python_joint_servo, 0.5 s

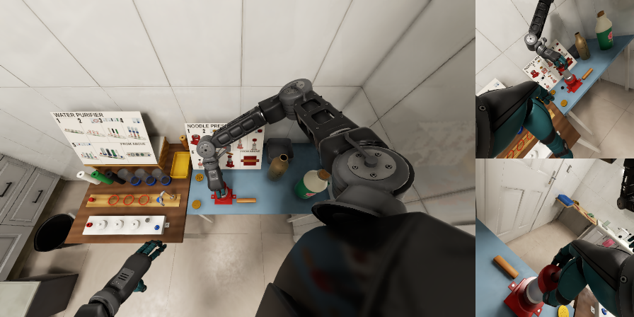R joints 62 55 -94 101 108 -67 -96, 369 -202 204, -1 -1 -100, -65 76 0, 51, tips 15 12 124, 24 77 125, 6 78 125, -10 41 58. L joints 19 54 -35 126 72 -67 -28, 386 147 312, 1 0 -100, -24 97 0, 96, tips 15 12 123, 21 -106 124, 4 -106 125, -13 -107 122. Torso joints 613. Base. Head -60 63. Camera 192 -55 917, 23 -39 -89, -87 -50 0
right.servo_j([1.083, 0.963, -1.640, 1.757, 1.889, -1.166, -1.683])
right.gripper.move(0.051)
right.move_thumb(0.015, 0.012, 0.124)
right.move_index(0.024, 0.077, 0.125)
right.move_middle(0.006, 0.078, 0.125)
right.move_ring(-0.010, 0.041, 0.058)
left.servo_j([0.324, 0.944, -0.611, 2.202, 1.261, -1.176, -0.496])
left.gripper.move(0.096)
left.move_thumb(0.015, 0.012, 0.123)
left.move_index(0.021, -0.106, 0.124)
left.move_middle(0.004, -0.106, 0.125)
left.move_ring(-0.013, -0.107, 0.122)
torso.move(0.613)
base.move(0.000, 0.000, 0.000)
head.move(-1.047, 1.101)

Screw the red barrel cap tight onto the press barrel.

right.servo_j([1.002, 1.201, -1.669, 2.014, 1.560, -0.569, -0.753])
right.gripper.move(0.036)
right.move_thumb(0.017, 0.034, 0.121)
right.move_index(0.023, 0.066, 0.124)
right.move_middle(0.006, 0.068, 0.123)
right.move_ring(-0.010, 0.042, 0.057)
left.servo_j([0.324, 0.944, -0.613, 2.200, 1.259, -1.176, -0.497])
torso.move(0.614)
head.move(-1.045, 1.101)
